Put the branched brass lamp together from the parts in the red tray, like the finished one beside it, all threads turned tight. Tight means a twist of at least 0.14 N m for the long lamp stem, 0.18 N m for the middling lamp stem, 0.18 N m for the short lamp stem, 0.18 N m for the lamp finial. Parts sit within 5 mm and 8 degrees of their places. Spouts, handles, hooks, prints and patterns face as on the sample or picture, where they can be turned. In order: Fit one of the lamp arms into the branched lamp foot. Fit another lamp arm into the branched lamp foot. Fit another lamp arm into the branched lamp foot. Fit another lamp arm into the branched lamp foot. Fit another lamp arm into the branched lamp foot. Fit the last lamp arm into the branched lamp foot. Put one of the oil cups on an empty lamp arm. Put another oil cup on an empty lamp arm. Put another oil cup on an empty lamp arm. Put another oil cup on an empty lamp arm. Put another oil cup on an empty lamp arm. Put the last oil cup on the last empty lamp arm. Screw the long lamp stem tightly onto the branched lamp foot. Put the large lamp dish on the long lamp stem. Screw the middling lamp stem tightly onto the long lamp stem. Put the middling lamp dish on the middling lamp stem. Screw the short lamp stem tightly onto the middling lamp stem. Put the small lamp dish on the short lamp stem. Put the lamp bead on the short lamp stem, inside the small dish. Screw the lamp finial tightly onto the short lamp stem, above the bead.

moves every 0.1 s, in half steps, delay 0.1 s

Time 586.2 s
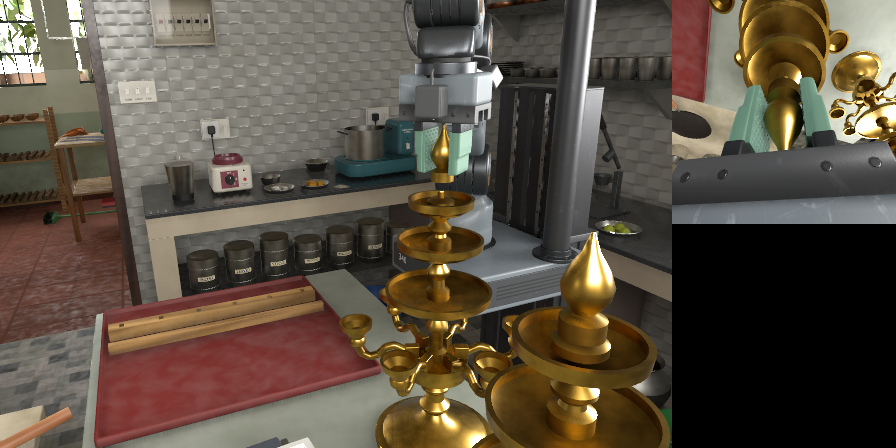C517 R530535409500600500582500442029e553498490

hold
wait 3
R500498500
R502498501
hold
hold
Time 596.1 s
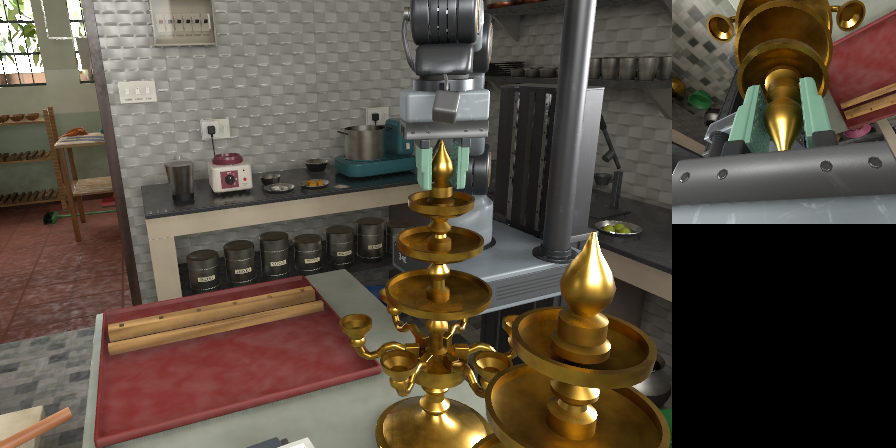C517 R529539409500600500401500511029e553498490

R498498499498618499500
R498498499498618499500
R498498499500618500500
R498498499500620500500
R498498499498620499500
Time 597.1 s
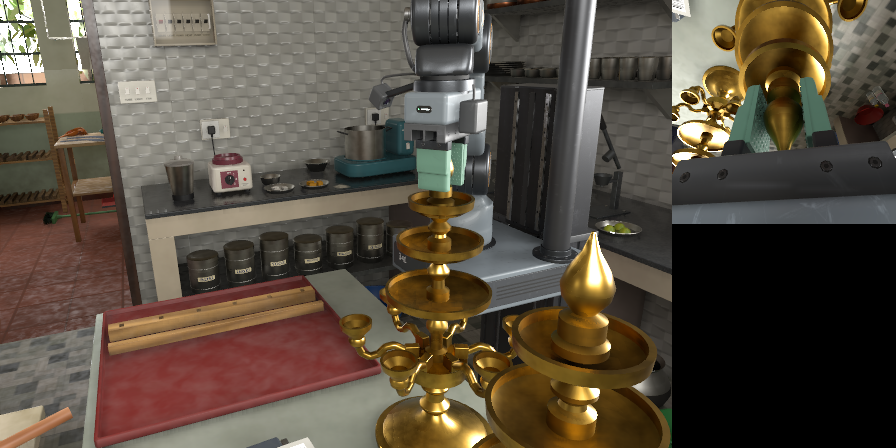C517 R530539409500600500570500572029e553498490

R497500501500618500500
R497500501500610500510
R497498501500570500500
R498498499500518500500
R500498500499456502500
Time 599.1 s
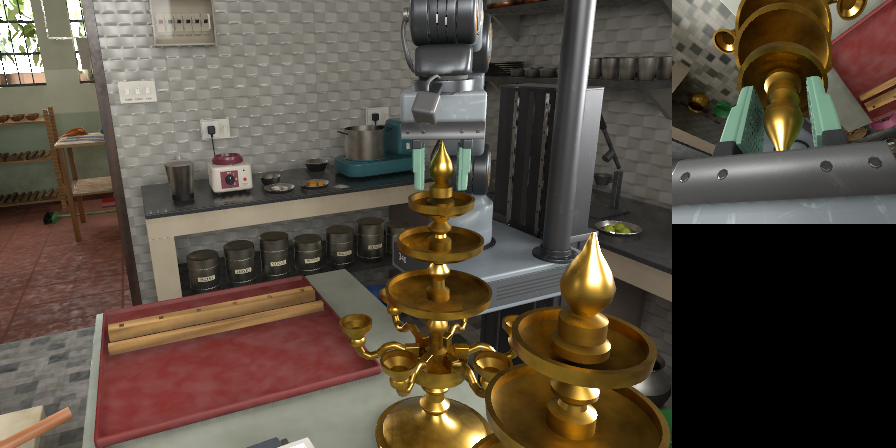C517 R529539409500600499400500506039e553498490

R499500502499382502500
R500500500499382502500
R500500500500380500500
R500500500500380500500
R500500500500382500500
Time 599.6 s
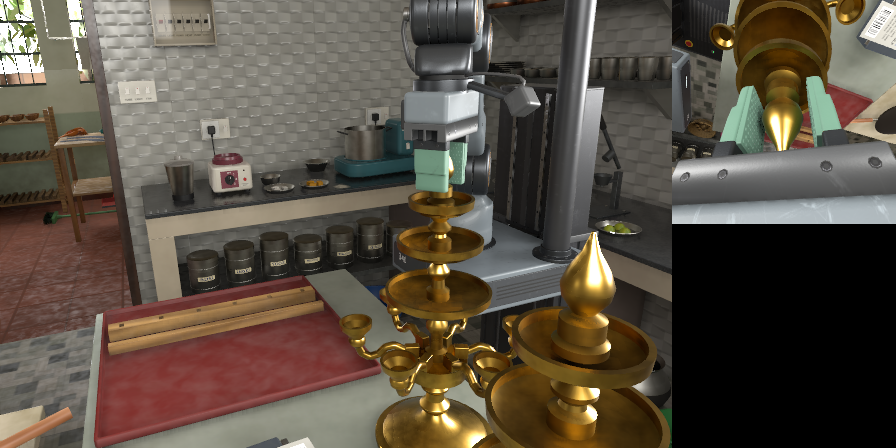C517 R529539409501600499451500413039e553498490

R499498502500382500500
R500500500499382502500
R500500500499382502500
R500500500500382500500
R500500500500390500461
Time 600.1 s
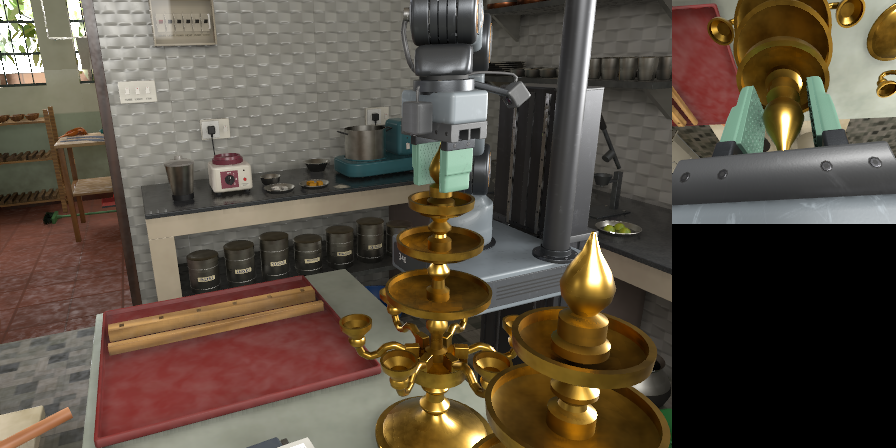C517 R529539409500600499557499418039e553498490

R500500500500432500500
R499498502500474500500
hold
R500500500
hold
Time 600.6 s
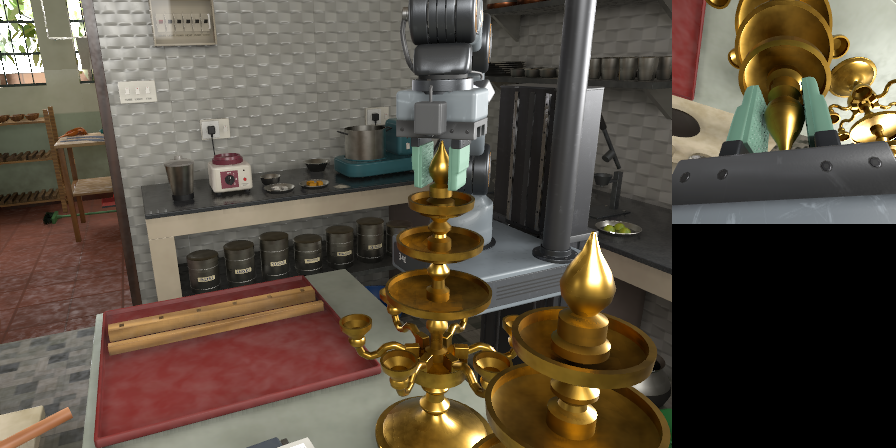C517 R529539409501600499585499448030e553498490

hold
hold
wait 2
R499500502500550500500
R499500502500600500500
R500500500500618500500
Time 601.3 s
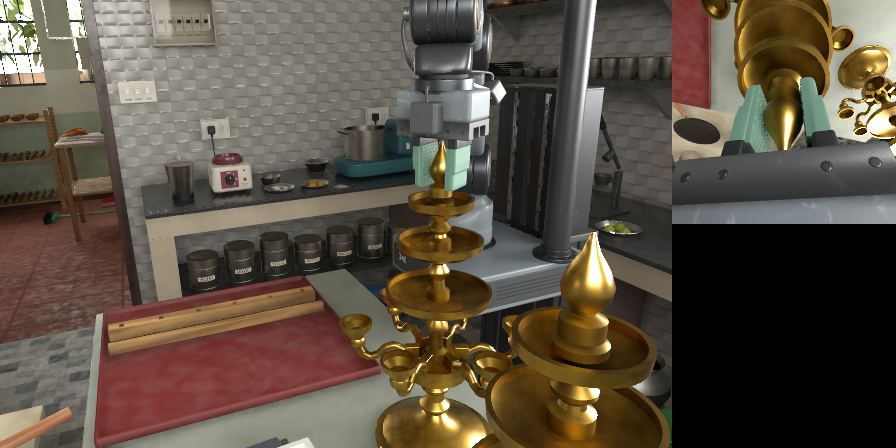C517 R529539409500600499569499428029e553498490

R500502500500618500500
R500502500500618500500
R500502500500618500500
R500502500500618500500
R500502500500618500500
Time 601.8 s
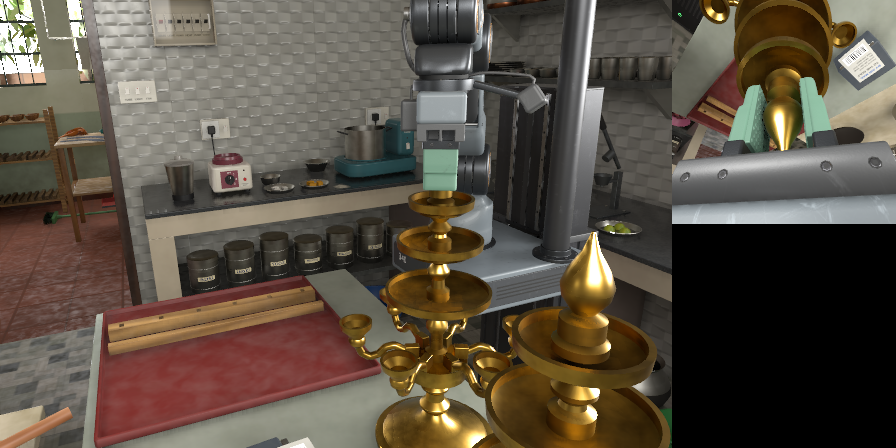C517 R529539409500600499466499406029e553498490

R501500498500620500500
R499500497498620499500
R499500497498618499500
R499500497498618499500
R499500497500618500500
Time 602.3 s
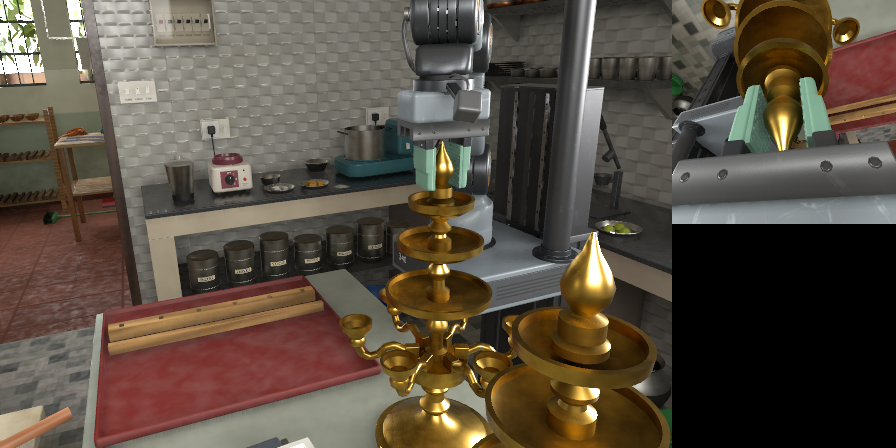C517 R529539409500600500401500489029e553498490

R499500497500618500500
R499500497498618499500
R498500499498618499500
R498500499498620499500
R496500498498620499500
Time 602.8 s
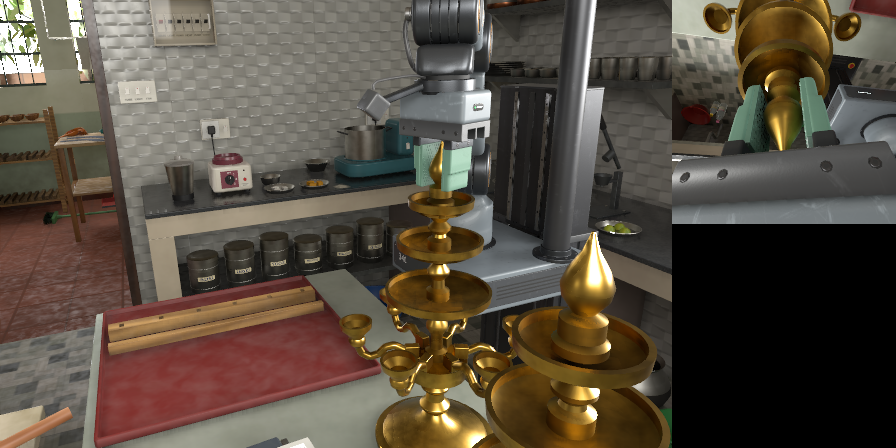C517 R530539409500600500446500584029e553498490

R496500498498618499500
R498500499498618499500
R498500499498618499500
R498502499498618499500
R498502499498620499500
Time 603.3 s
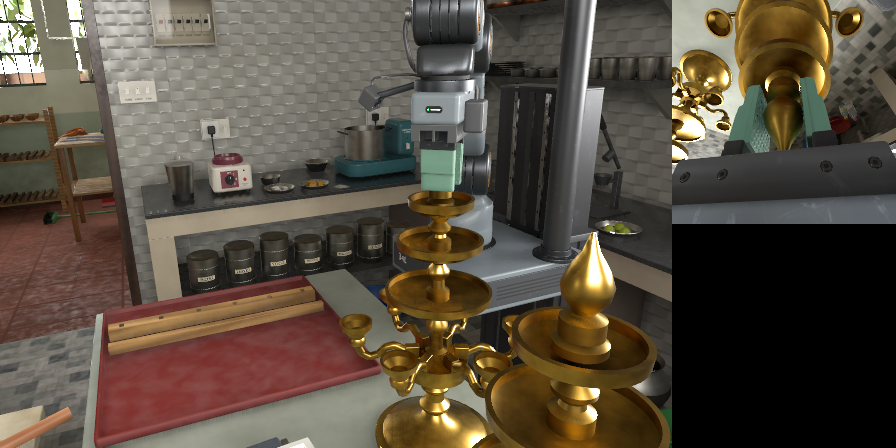C517 R530539409500600500552500586029e553498490

R498502499498620499500
R497502501500618500500
R497502501500610500510
R497500501500570500500
R497500501500518500500
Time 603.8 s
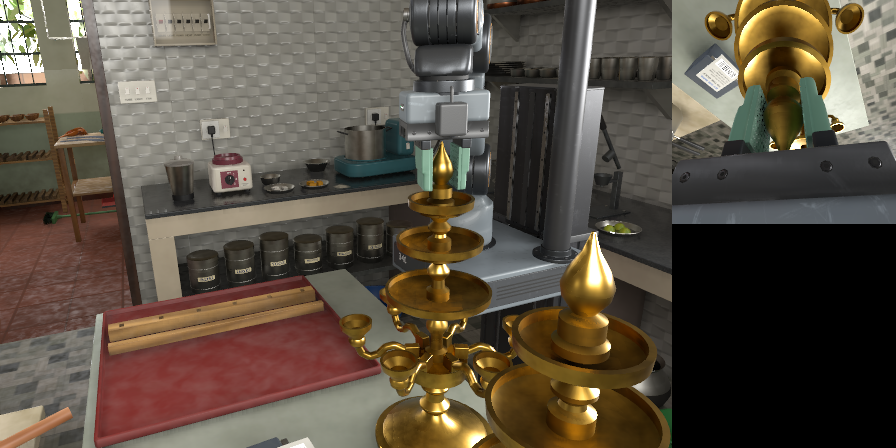C517 R529539409501600499600499498029e553498490

R499500502499456502500
R499500502499406502500
R500500500500384500500
R501500498500382500500
R500500500500382500500
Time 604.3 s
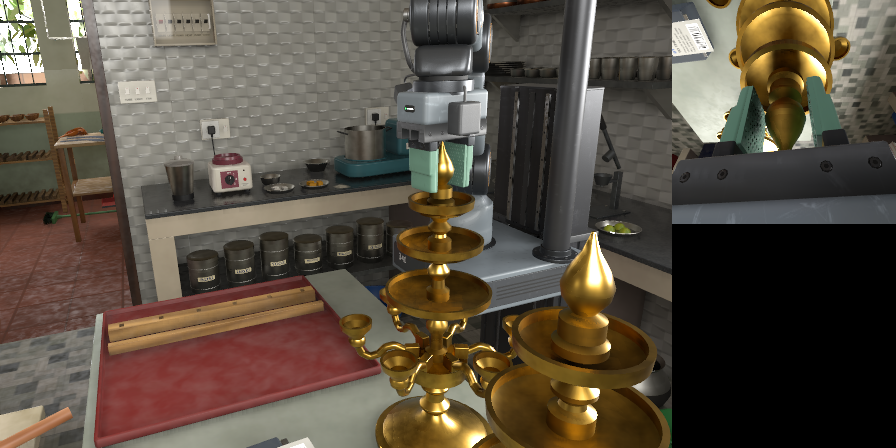C517 R529540409500600499581500558039e553498490

R500500500500380500500
R500500500500380500500
R500500500500382500500
R499500502500382500500
R499500502500382500500
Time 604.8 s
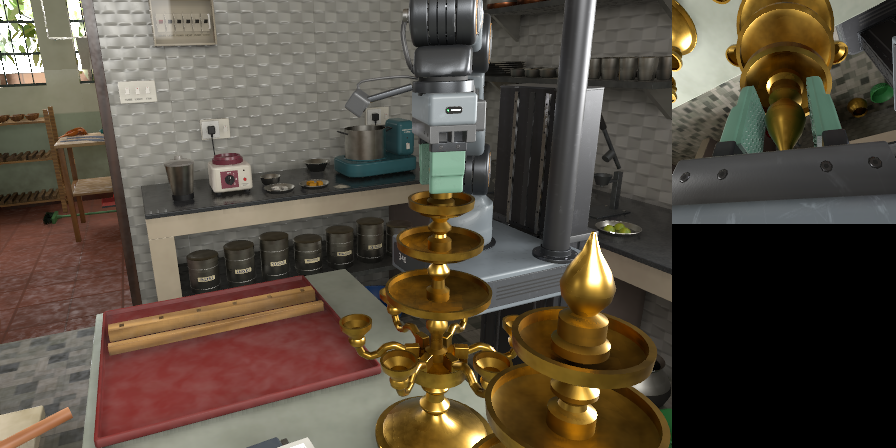C517 R529540409501600499483501599039e553498490

R500500500499382502500
R500498500499382502500
R500498500500380500500
R500500500502380501500
R500502500500382500500
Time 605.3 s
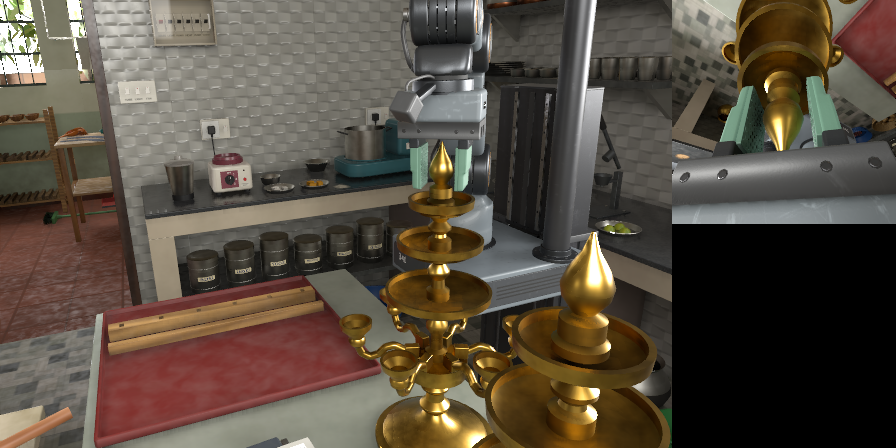C517 R529540409501600499404501528039e553498490

R500500500500382500500
R500498500500382500500
R500500500499382502500
R500500500499382502500
R499500502500382500500
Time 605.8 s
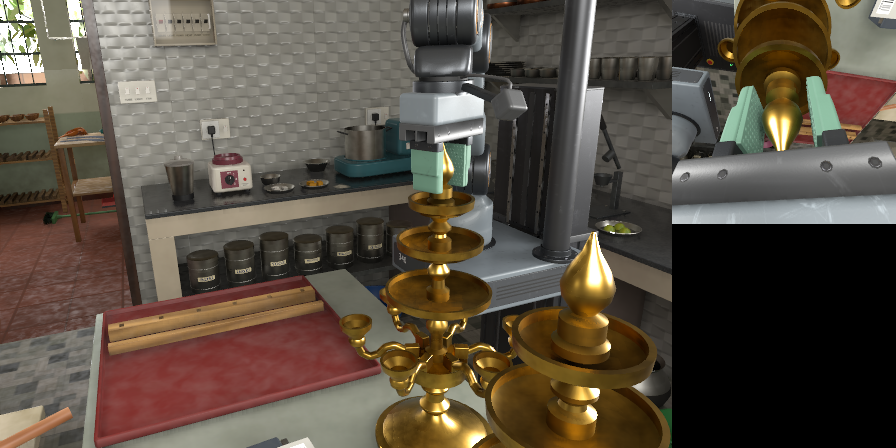C517 R529540409500600499432499426039e553498490

R500500500500380500500
R500500500500380500500
R500500500500382500500
R500500500500382500500
R500500500499382502500
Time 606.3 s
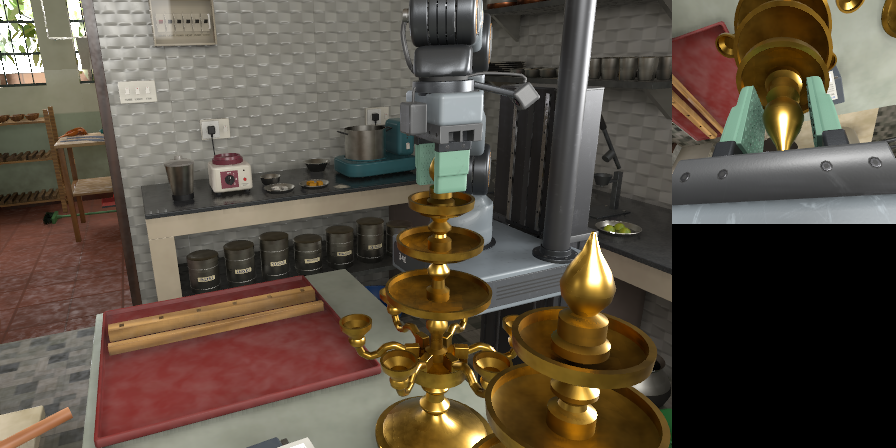C517 R529540409501600499537499407039e553498490

R500500500499390502461
R499498502500430500500
hold
R500500500
R500500500500500500500
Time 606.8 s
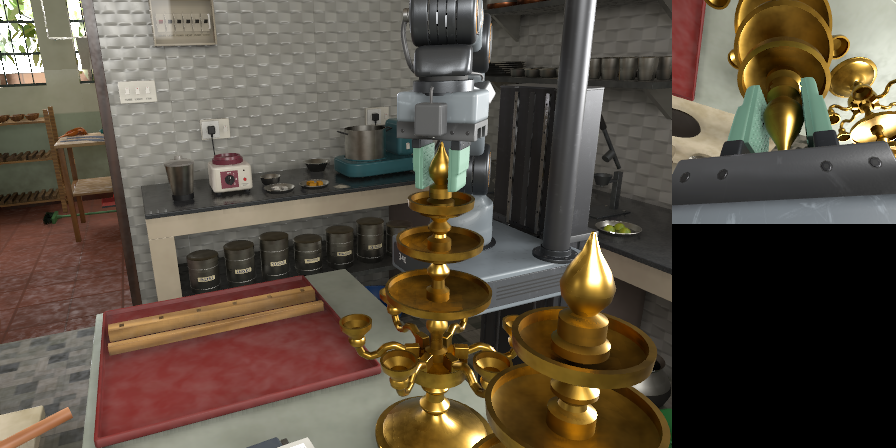C517 R529540409500600499585499448029e553498490

hold
hold
hold
R499500502500550500500
R499500502500600500500
R500500500500618500500
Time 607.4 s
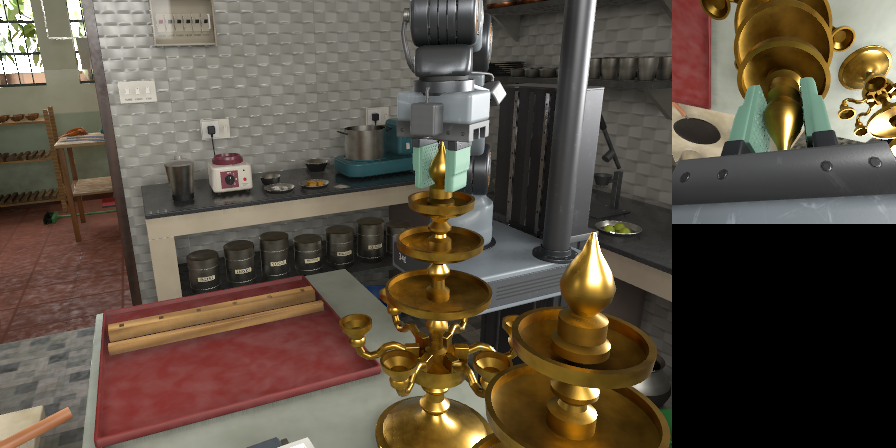C517 R529540409500600499569499428029e553498490

R500500500500618500500
R500500500500618500500
R500500500500618500500
R500500500500618500500
R500500500500620500500
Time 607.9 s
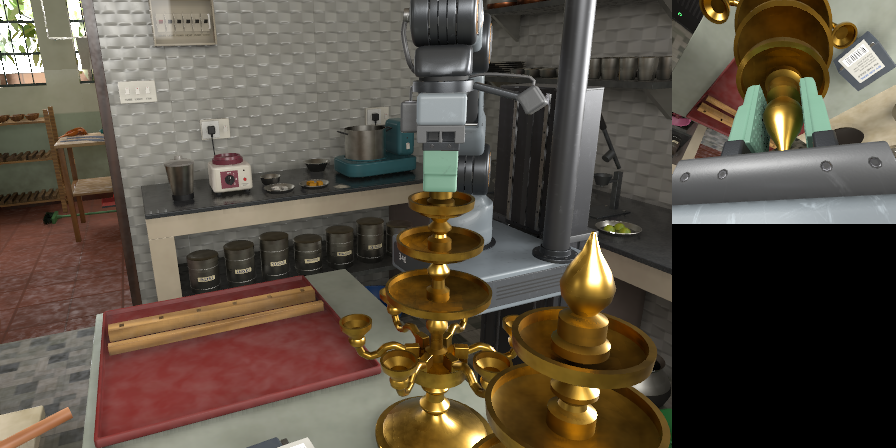C517 R529540409500600500467500406029e553498490

R501500498498620499500
R501500498498618499500
R499500497500618500500
R499500497500620500500
R499500497500618500500
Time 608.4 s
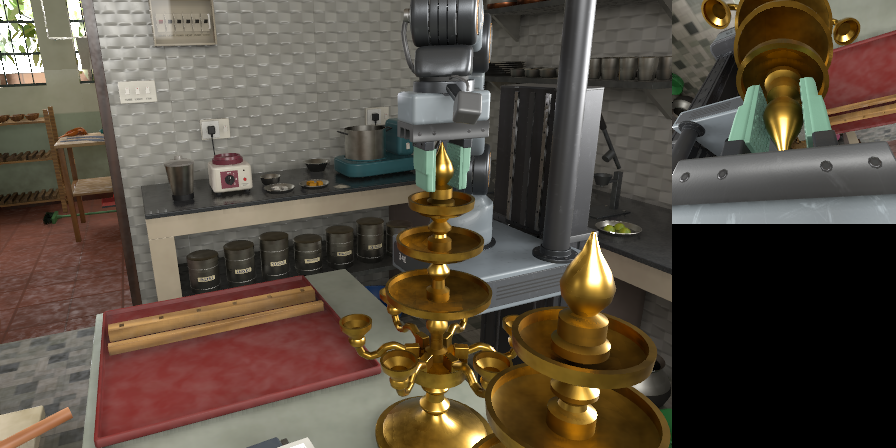C517 R529540409500600500401500489029e553498490

R499500497500618500500
R499500497498620499500
R498500499498618499500
R498500499500618500500
R496500498500620500500
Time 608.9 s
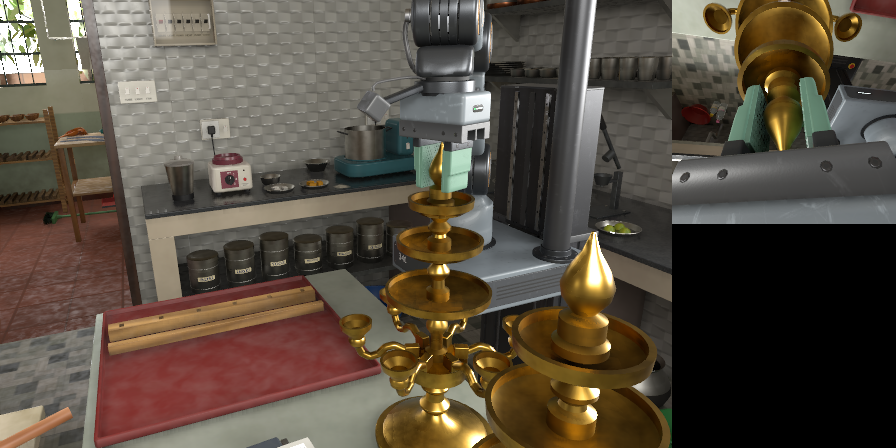C517 R530540409500600499446500584029e553498490

R496500498498618499500
R498500499498618499500
R498500499498620499500
R498500499498618499500
R498500499498618499500
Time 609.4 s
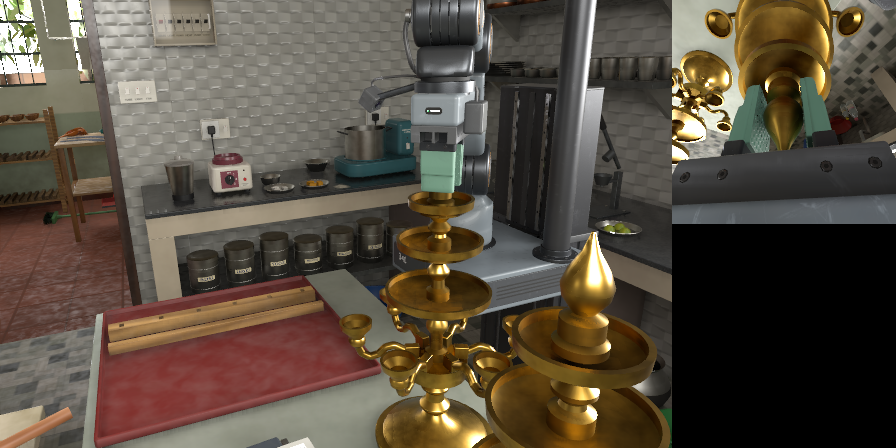C517 R530540409500600500561500579029e553498490

R497500501498618499500
R497500501500618500500
R497500501500610500510
R497500501500570500500
R499500502500520500500
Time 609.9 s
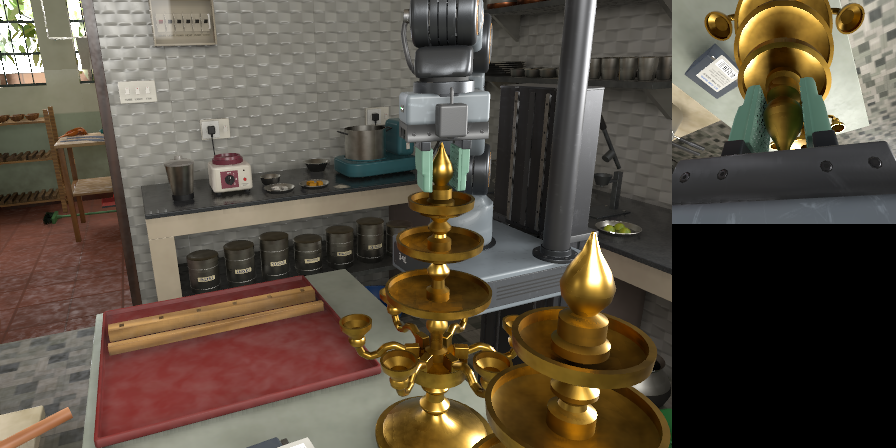C517 R529540409501600499600499498029e553498490

R499500502500462500500
R500500500500416500500
R500500500500396500500
R500500500500392500500
R500500500499394502500
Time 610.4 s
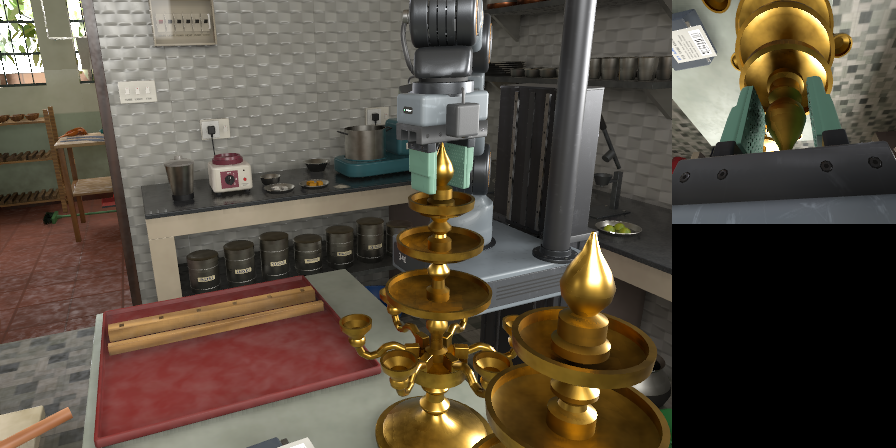C517 R529540409501600500585500552039e553498490

R500500500499394502500
R500500500500394500500
R500500500500394500500
R500500500500394500500
R500500500500394500500
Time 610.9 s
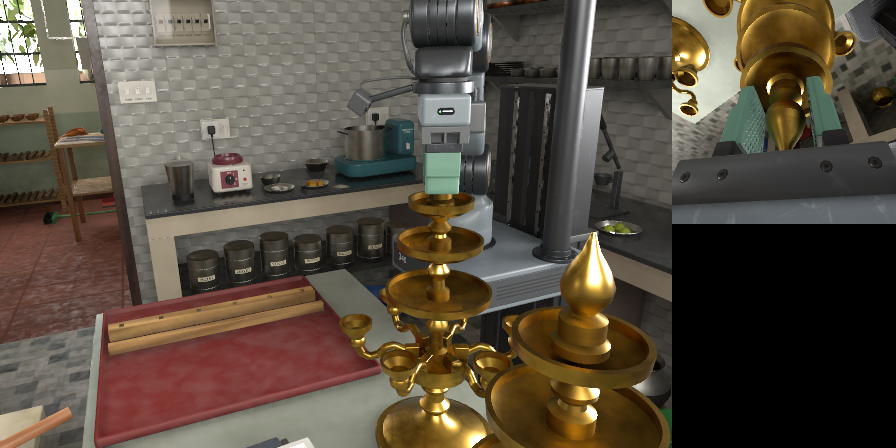C517 R529540409500600499502501600039e553498490

R499500502502394501500
R499500502502394501500
R500498500500394500500
R500500500500394500500
R500500500500394500500
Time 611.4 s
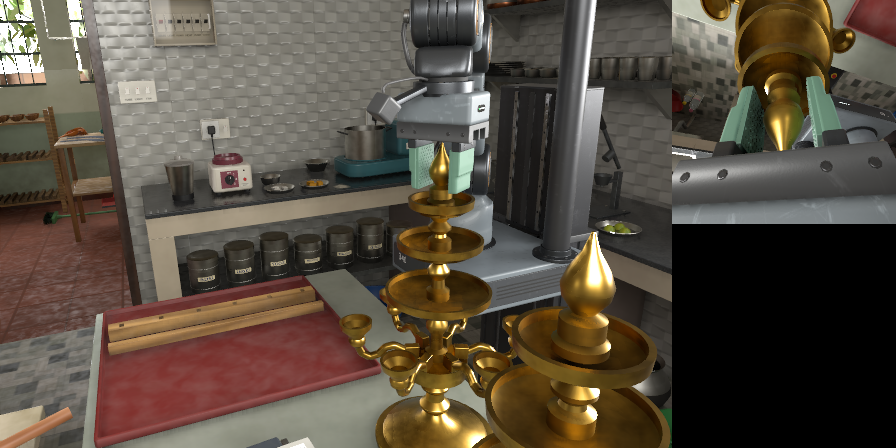C517 R529540409500600499417501556039e553498490

R500500500500400500461
R500500500500438500500
R500500500500478500500
hold
hold
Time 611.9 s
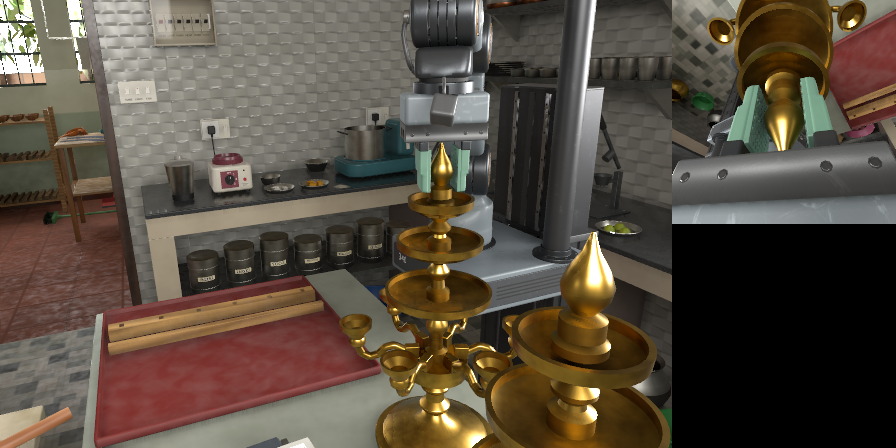C517 R529540409500600500400500501030e553498490

hold
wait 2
R497500501500544500500
R500500500500588500500
R500500500500602500500
R500500500500604500500
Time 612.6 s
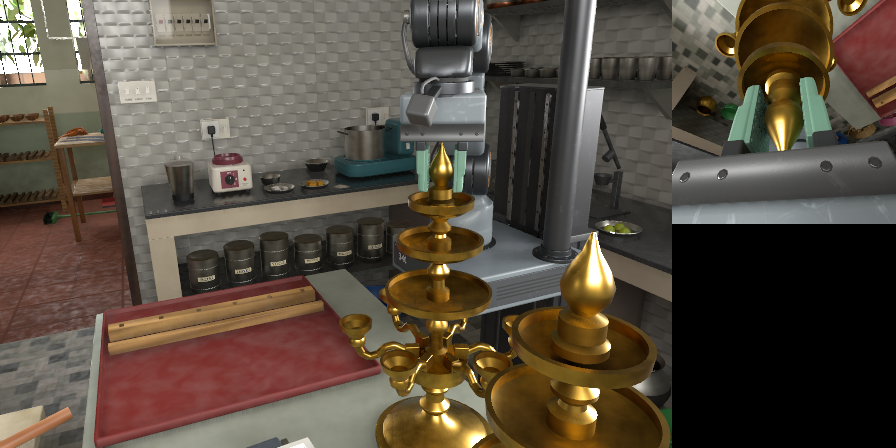C517 R529540409500600500409500542030e553498490

R500500500500604500500
R500500500500604500500
R500500500500604500500
R500500500500604500500
R500500500498604499500
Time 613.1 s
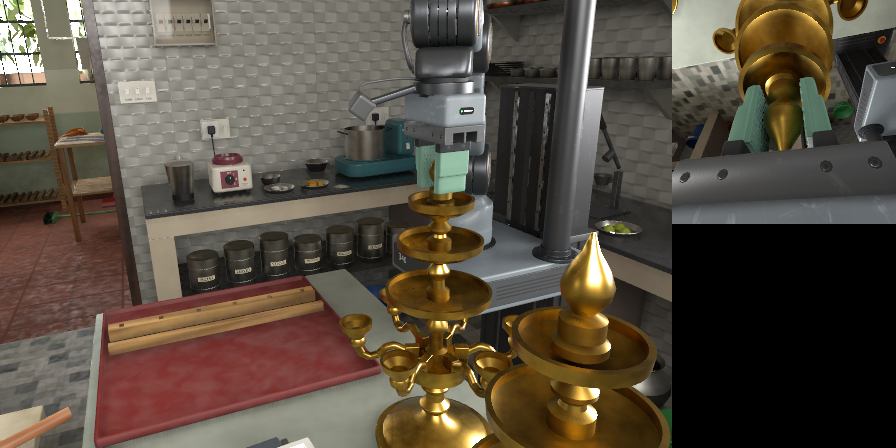C517 R529540409500600500474500597030e553498490

R500500500498602499500
R498500499500584500500
R498500499500564500500
R500500500500556500500
R500500500500554500500
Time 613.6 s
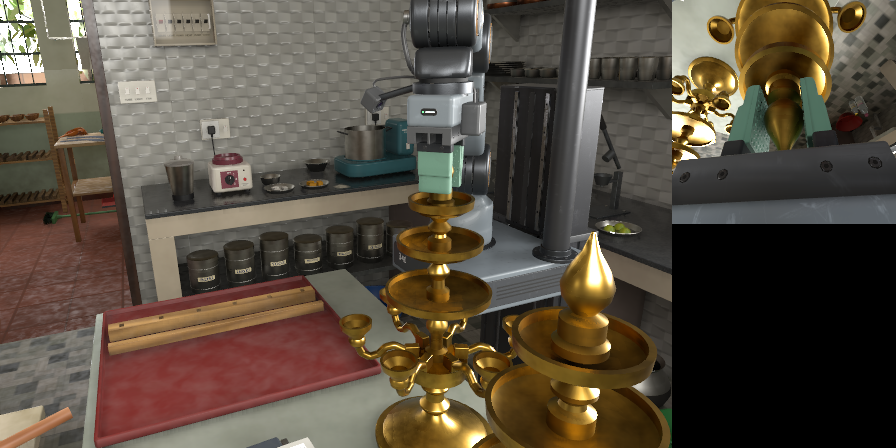C517 R529540409500600500554500584030e553498490

R501500498500554500500
R499500497500552500500
R498500499500534500500
hold
hold
